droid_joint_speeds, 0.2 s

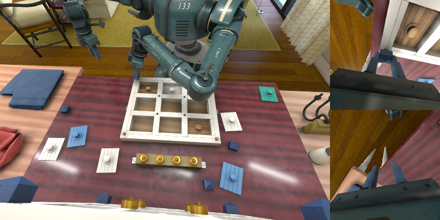R joints 99 73 -92 124 -84 94 -121, 360 -300 117, 0 -1 -100, 13 99 -1, 37. L joints 77 11 -81 119 70 -89 44, 323 -70 79, 15 -25 -96, 86 50 0, 32. Torso joints 331. Base. Camera 691 362 599, -44 -32 -84, -56 83 -2

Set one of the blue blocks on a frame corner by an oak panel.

[0.00, 0.00, 0.00, 0.00, 0.00, 0.00, 0.00, 0.66, -0.03, 0.01, -0.03, 0.00, -0.04, 0.02, -0.01, 1.00, 0.000, 0.000, 0.000, 0.00]
